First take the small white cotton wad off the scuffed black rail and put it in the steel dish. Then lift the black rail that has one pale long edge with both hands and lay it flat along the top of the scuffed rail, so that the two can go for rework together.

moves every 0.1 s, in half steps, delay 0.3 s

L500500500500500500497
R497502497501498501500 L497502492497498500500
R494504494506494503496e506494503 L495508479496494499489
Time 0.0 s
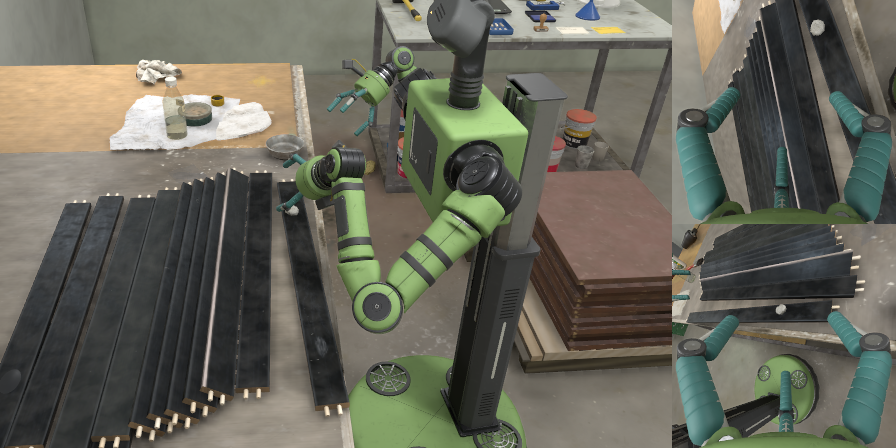C535 R510700651433554449438497579102e588721654 L484699560453565560588542523102e526708475

R488508486510488504500e503494506 L491516452490488499500
R484512479516480507496e494498509 L486526425486482497490
R478516471520474511500 L481532401482478499500
R475518468523470514496 L480536389477474498489
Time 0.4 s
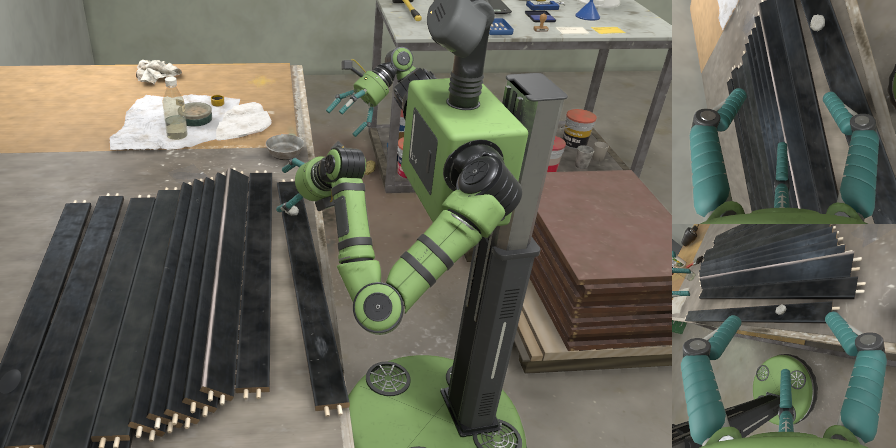C535 R509701650434554448436494576098e589720654 L483700557452566557587542525090e527707473

R473520468526470514500e482502513 L478538384477472498500
R474520469526470514496e495488520 L480538383476472496490
R475520468526470514500e495484523 L480538383476472496500
R475520468524470512496 L480536383476472496489
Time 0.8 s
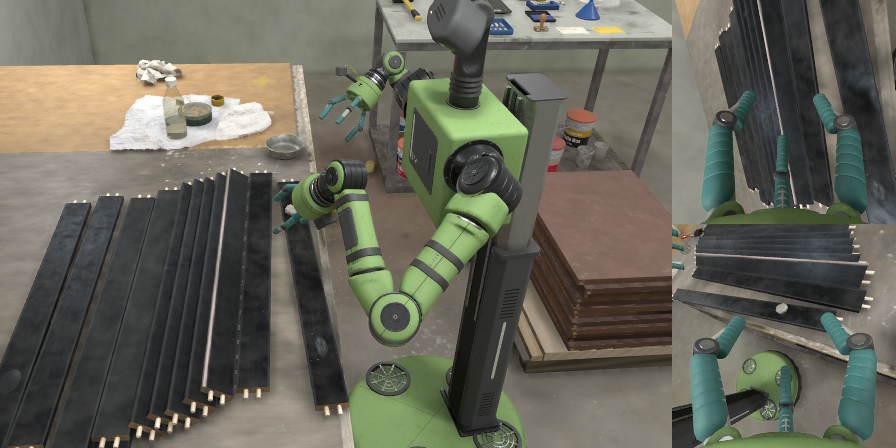C535 R505704645439557445425480562090e585721656 L480706538445573541583544533071e535705463

R474520467524470512500 L480538383477472498500
R473520468524470512496 L478538382476472499490
R473520468526468514500 L480538383474472498500
R474520469526468514497 L480536383476472496490
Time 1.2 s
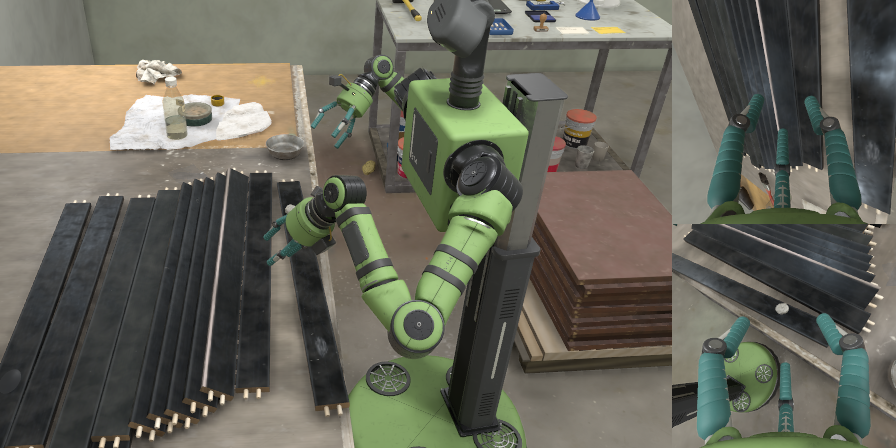C535 R501707639445561443417465543082e583719660 L476713517442579520578548540053e543702455

R474520469526470514500 L480538383476472496500
R474520469524470512496 L480536383477472498489
R474520467524470512500 L481536384476472499500
R473520468524470512496 L481536384476470499493
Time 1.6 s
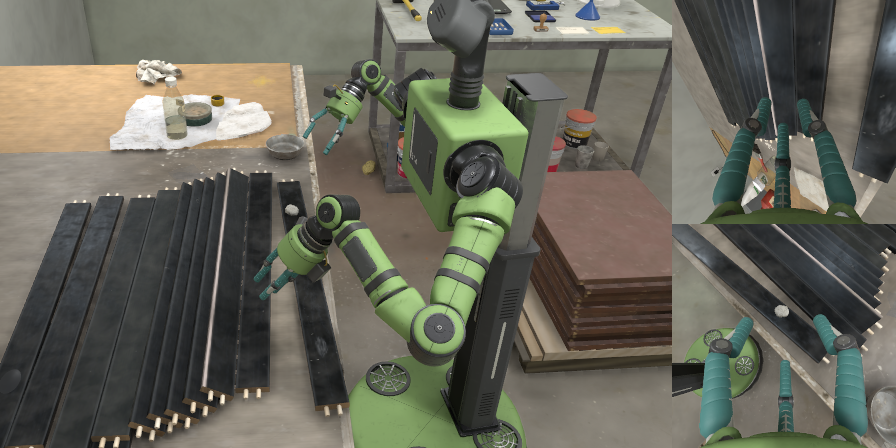C535 R496711633451565442414453520075e577719663 L472720496442581498572553545035e550700450

R474520469524470512500 L482538386477472498500
R474520469526470514496 L481538387479474496500
R474520469526468514500 L483538394480478498500
R474520469526468514497 L484538404483482497500
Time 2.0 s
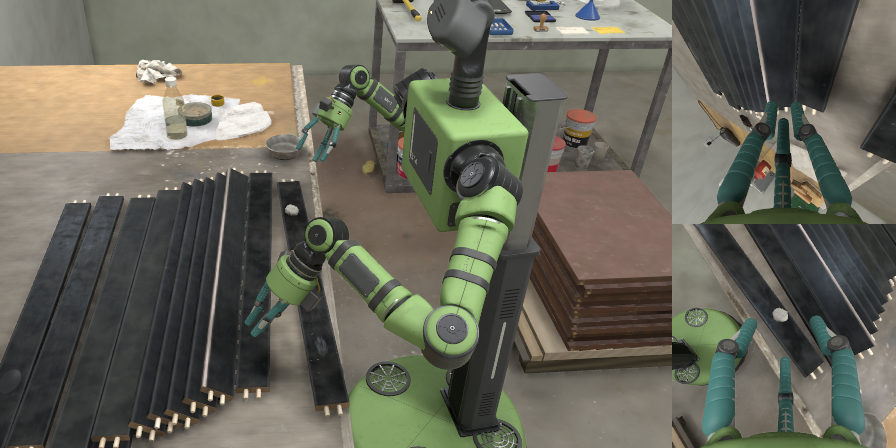C535 R491715627456570444417445496067e570717668 L469727475445580476564559549019e554698447

R473520471524470512500 L489534422487486499500
R473520471524470512500 L491526444492490500500
R474526472523470514500 L495516468
R477534472524470515500
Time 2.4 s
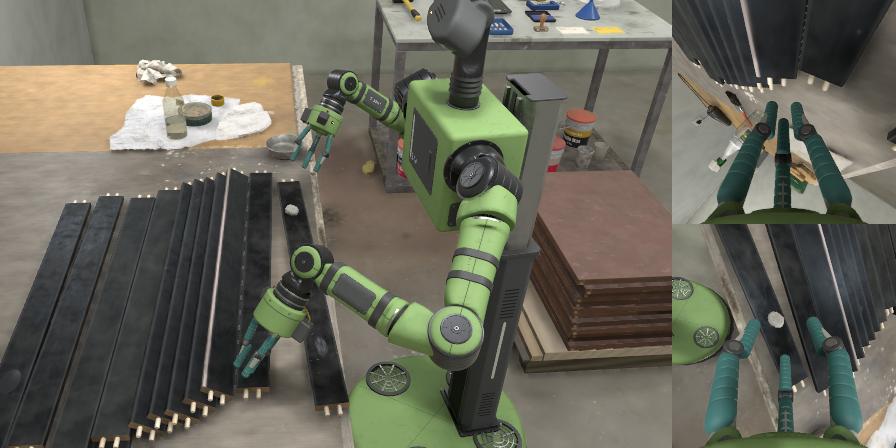C535 R486719621461576447425441471060e563714672 L466733458450578462559563551019e556698446

R480546475523470514500
R484556479524470512497
R487556485520474511500 L500500500
R490544490514482508500
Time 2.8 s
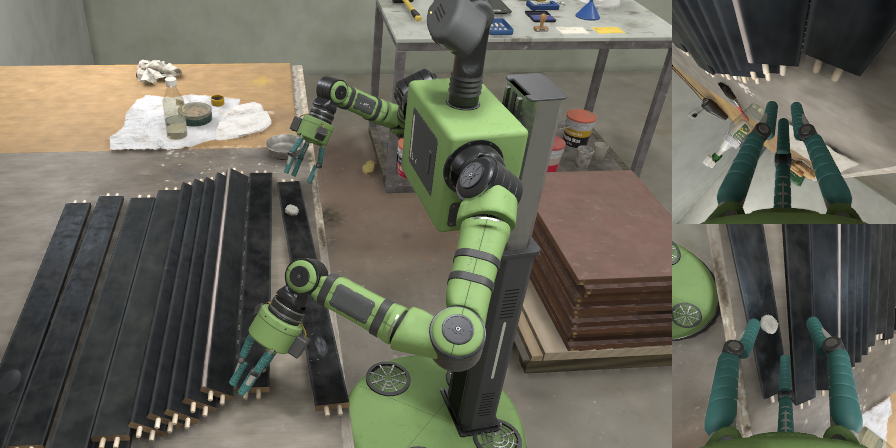C535 R482724616464580452438441449060e556711675 L466735453451577459558564551019e556698446

R496528496509490506500
R499512499
hold
hold
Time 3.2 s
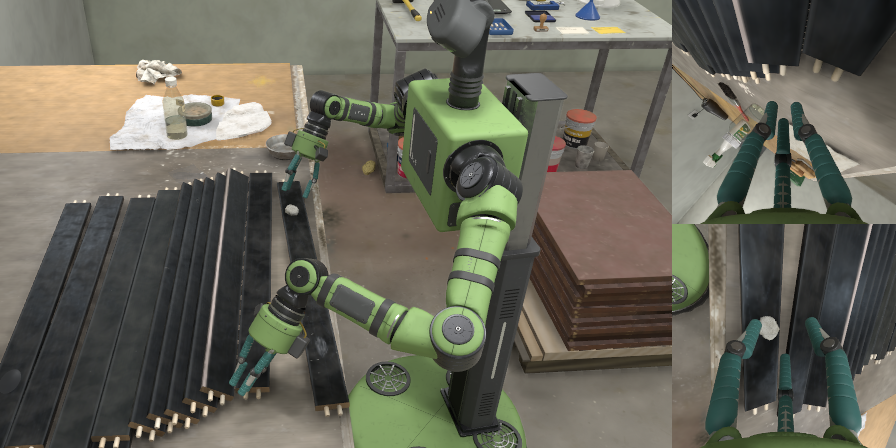C535 R480733614465583456448444435058e554710676 L466735453451577459558564551019e556698446

R500502500
R499514496
R496528493
R493544490
R490550490
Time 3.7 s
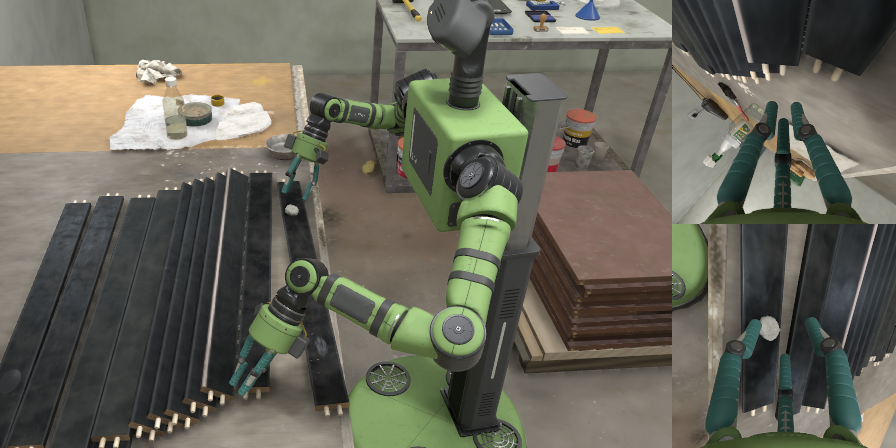C535 R480734614465583456449444435057e554711676 L466735453451577459558564551019e556698446

R493544490
R496530493
R499516496
R499506499
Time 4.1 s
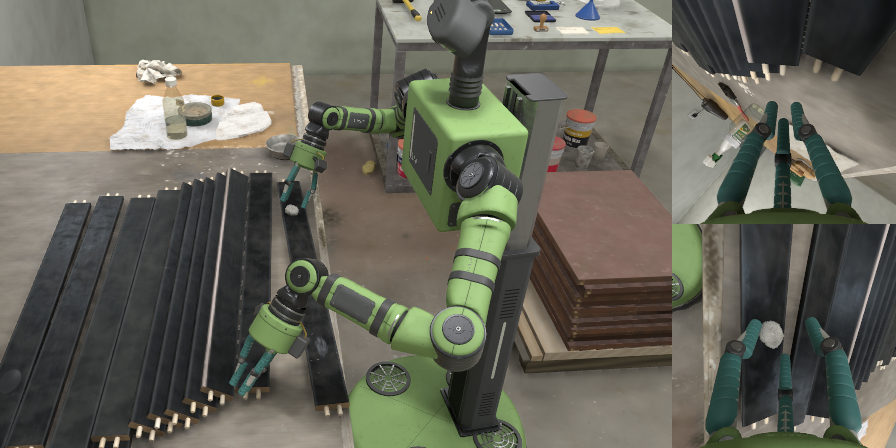C535 R479741612465583456449444435057e555713674 L466735453451577459558564551019e556698446

hold
R500500500500500500460
R500500500500500500460
R500500500500500500460
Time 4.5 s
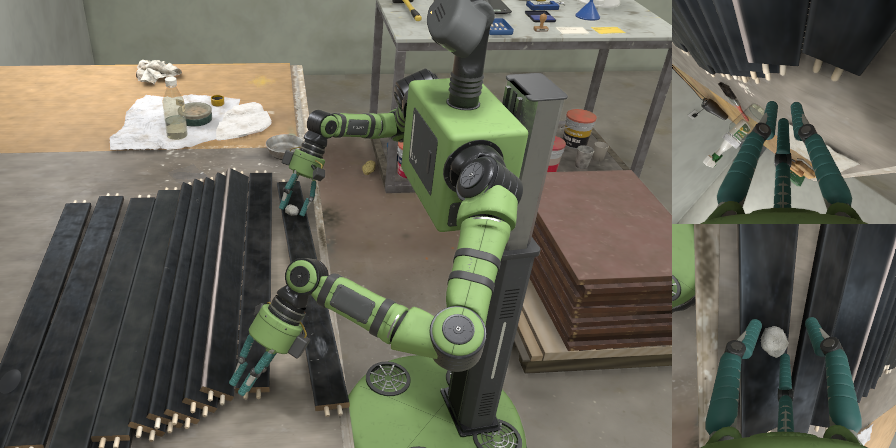C535 R478744612465583456449444435057e555714673 L466735453451577459558564551019e556698446

R500500500500500500468
hold
hold
hold
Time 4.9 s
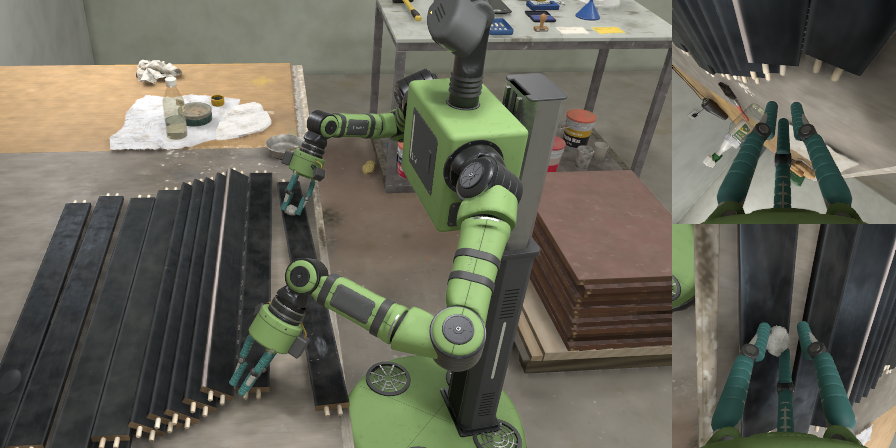C535 R478744612465583456449444435017e555714673 L466735453451577459558564551019e556698446

hold
R499488501
R500476506
R497462517500504500500
R496456533500512497500
R492464554500524497500
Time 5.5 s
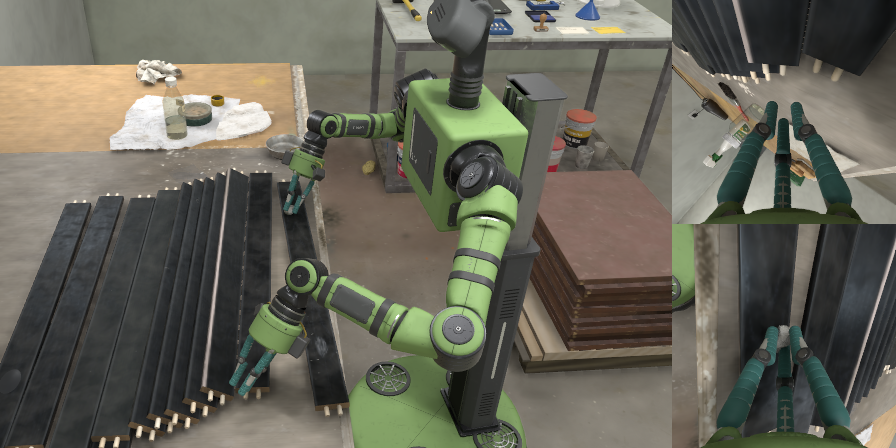C535 R478743612465583456449444435016e554713674 L466735453451577459558564551019e556698446

R491476572500534497500
R489490584500540497500e537506494
R487494591501542496500e534508491
R486496592501544496500
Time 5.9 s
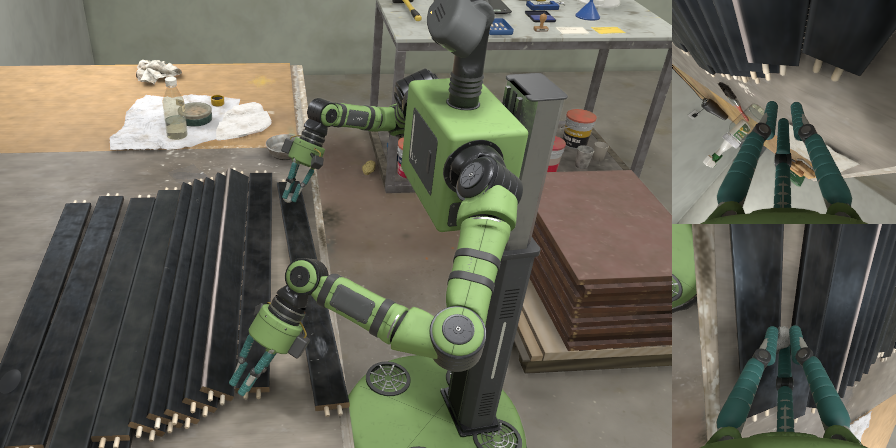C535 R477736618462583459442445440016e556711676 L466735453451577459558564551019e556698446

R487496594503544497500
R489498592503546497500
R489496592501546496500
R489496592501546496500
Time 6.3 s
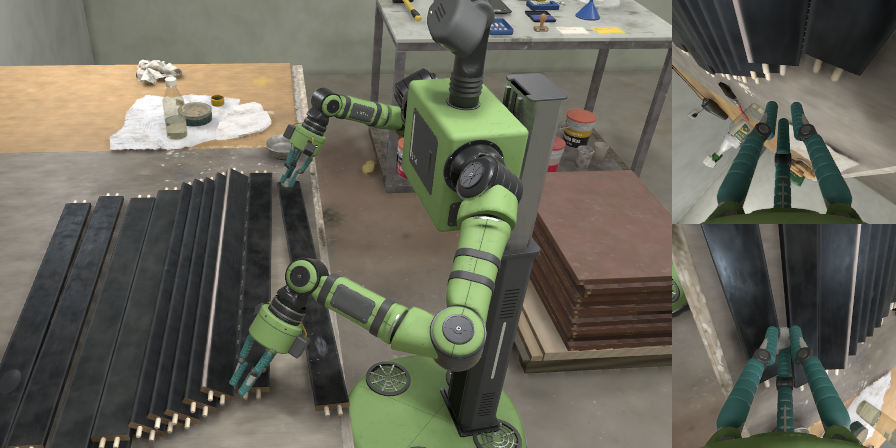C535 R475735634455584470428446457016e562712674 L466735453451577459558564551019e556698446

R489496592501544496500
R489496592501544496500
R489496592503544497500
R489494592503544497500
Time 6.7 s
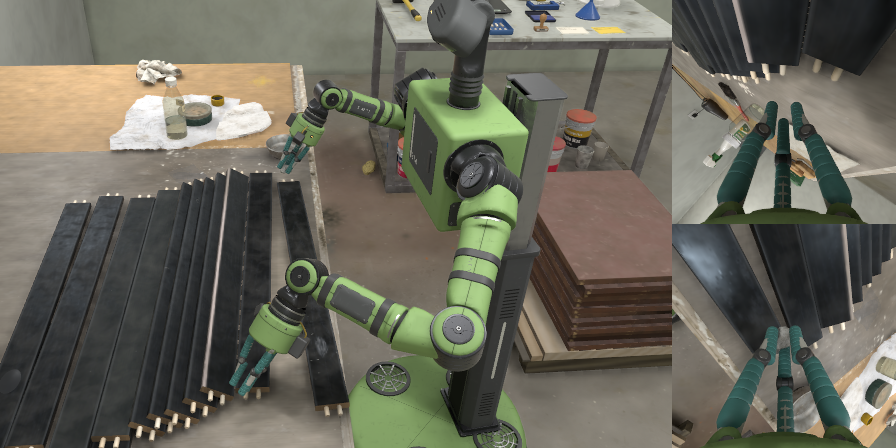C535 R472734651450585484417448479016e564712674 L466735453451577459558564551019e556698446

R489496592503544497500e485500505
R489494592501546496500e479500505
R490494591501546496500
R490494591501544496500
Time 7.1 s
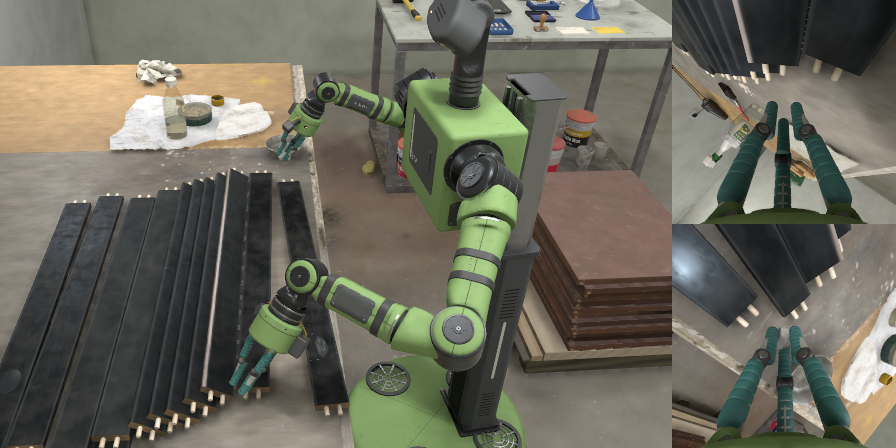C535 R470733667450587499413450502016e563711675 L466735453451577459558564551019e556698446

R490496591503542497500
R490502591503538497500
R492508586501530499500
R493512571501520499500
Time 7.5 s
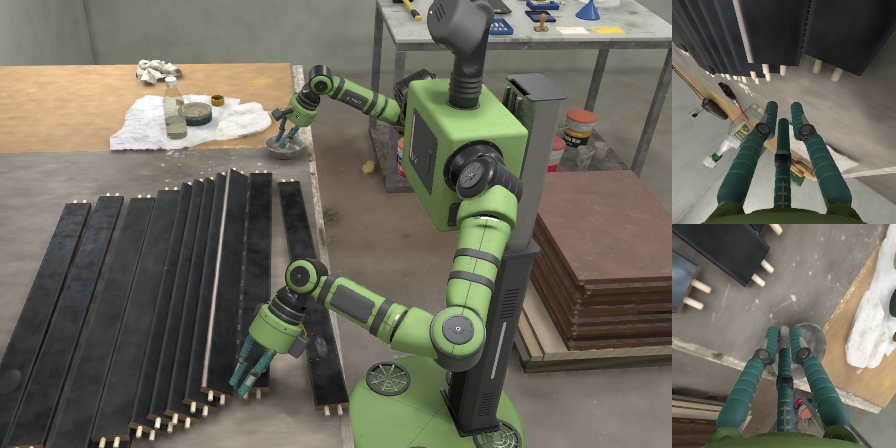C535 R468733684454588512416453525016e558710676 L466735453451577459558564551019e556698446

R497512550
R498506526
R499502510
hold
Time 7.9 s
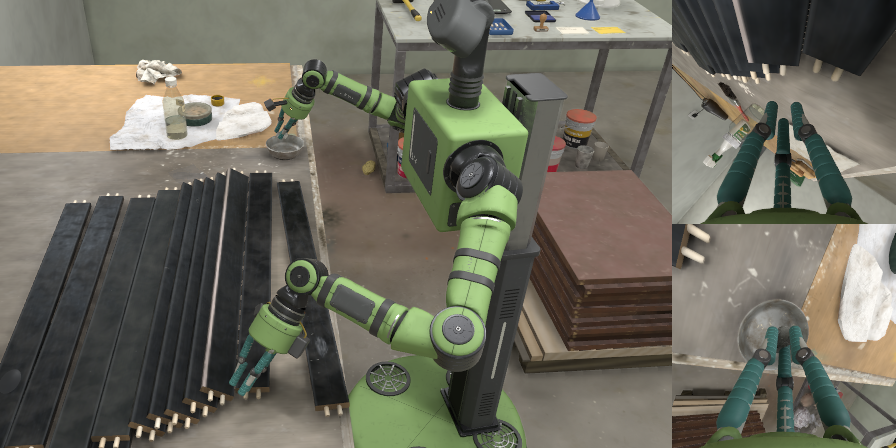C535 R467734698458589521421453539016e555708678 L466735453451577459558564551019e556698446

hold
hold
hold
hold
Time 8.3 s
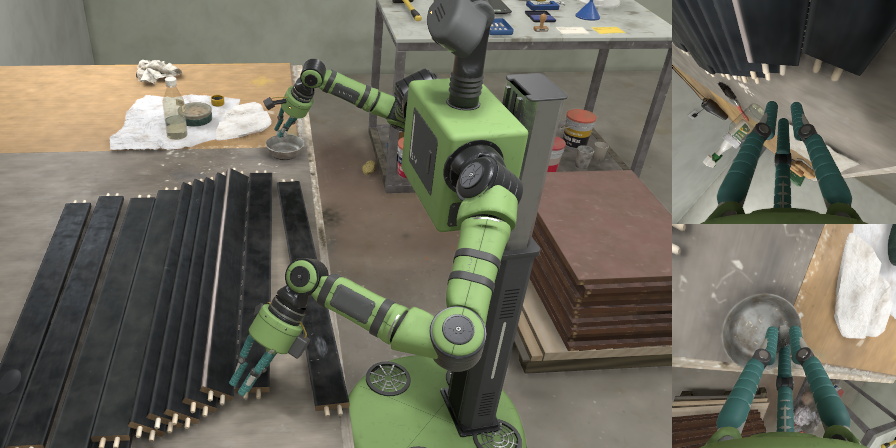C535 R466735700458588521421453539016e555708678 L466735453451577459558564551019e556698446

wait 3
R500514500
R500530500
R501550501
R501558501e508522483
R500550500
R500532500500500500525
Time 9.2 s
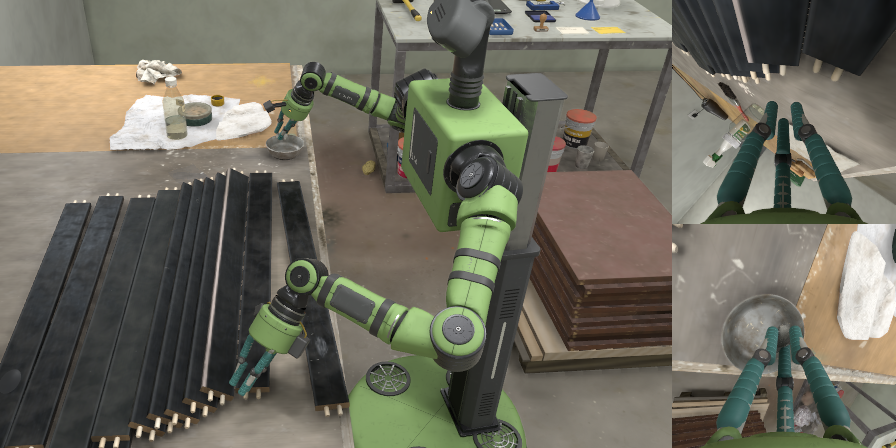C535 R466739700458588521421453539016e556709677 L466735453451577459558564551019e556698446

R500516500
R500506500
hold
hold
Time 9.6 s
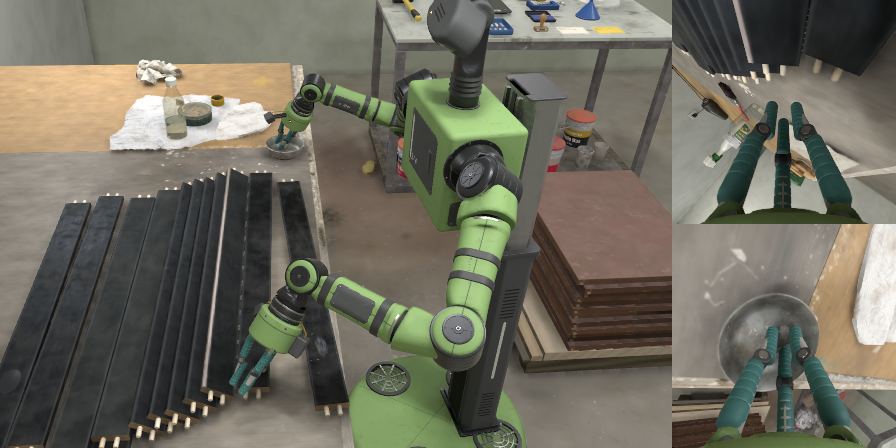C535 R467746701459589521421453540028e557712675 L466735453451577459558564551019e556698446

hold
R500494500
R500488500500500500503
R501474499
R503460497
R504442496499500501500
